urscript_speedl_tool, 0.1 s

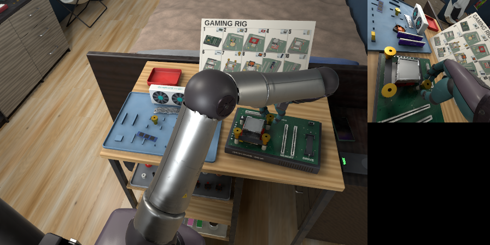R 233 667 620, 0 100 0, -57 0 82, 30, tips 15 24 125, 23 69 126, 6 69 125, -10 41 65, -22 40 59. Base. Camera 774, -6 73 68, 100 8 0

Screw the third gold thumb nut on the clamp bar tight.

speedl(in_tool([0.000, 0.000, 0.000, 0.00, 0.00, 0.00]), a=5)
rq_move(215)
set_thumb([0.006, 0.127, 0.000])
set_index([0.000, -0.124, 0.000])
set_middle([0.000, -0.109, 0.000])
set_ring([0.000, 0.000, 0.000])
set_little([0.000, 0.000, 0.000])
set_base([0.000, 0.000, 0.00])
